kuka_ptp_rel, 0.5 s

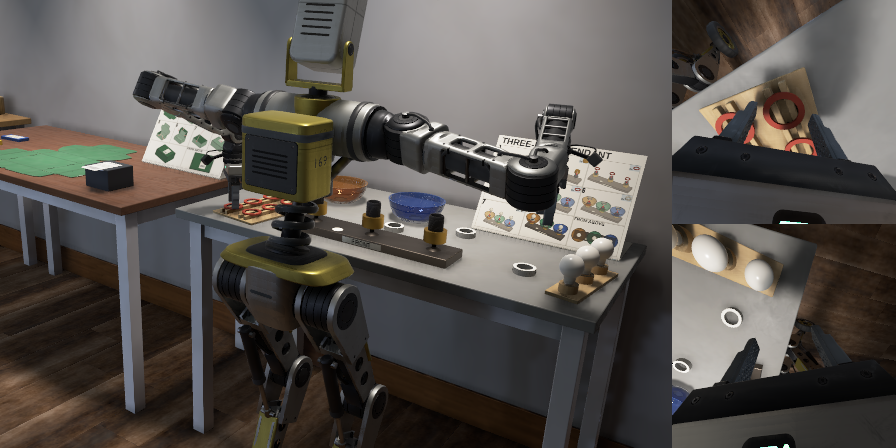R joints 110 110 -95 121 -88 106 -104, 250 -470 198, 0 0 -100, -90 -44 0, 74. L joints 42 99 -69 114 85 -63 -24, 286 459 38, 0 0 -100, 66 75 -1, 72. Torso joints 403. Base. Camera -1179 -831 599, 81 51 -30, 54 -84 5

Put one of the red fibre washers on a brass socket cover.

R: PTP_REL {A1 0.01, A2 -0.04, A3 0.00, A4 0.01, A5 0.01, A6 0.01, A7 0.05}
L: PTP_REL {A1 -0.48, A2 -0.58, A3 -0.46, A4 -0.37, A5 -0.78, A6 0.80, A7 0.40}
L: GRIP(50.0)
